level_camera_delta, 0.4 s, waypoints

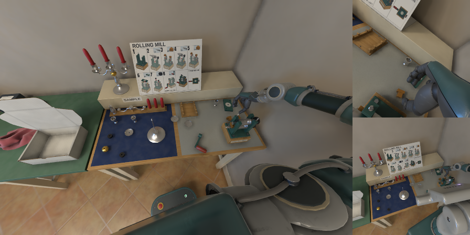R 351 521 430, -11 99 -10, -25 7 97, 37, tips 15 21 124, 23 72 125, 7 73 125, -10 40 66, -21 39 59. Camera 664, 0 82 58, 100 0 0

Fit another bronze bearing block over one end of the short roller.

R505566523492496519501t500500500i500500500m500500500r500500500l500499500
